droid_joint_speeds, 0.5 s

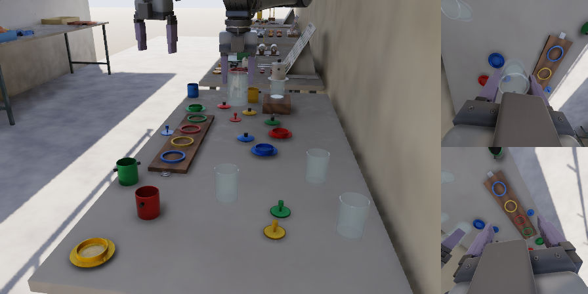R joints 19 -7 -40 82 33 -103 7, 463 6 316, 0 0 -100, 0 -100 0, 94. L joints -3 2 -8 98 20 -95 13, 410 230 242, 0 0 -100, 42 -91 0, 58. Torso joints 771. Base. Camera 1259 660 469, -79 -45 -41, -49 87 0

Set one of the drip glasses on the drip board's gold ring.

[0.00, 0.00, 0.00, 0.00, 0.00, 0.00, 0.00, 0.00, 0.00, 0.00, 0.00, 0.00, 0.00, 0.00, 0.00, 0.46, 0.000, 0.009, -0.010, -0.559]
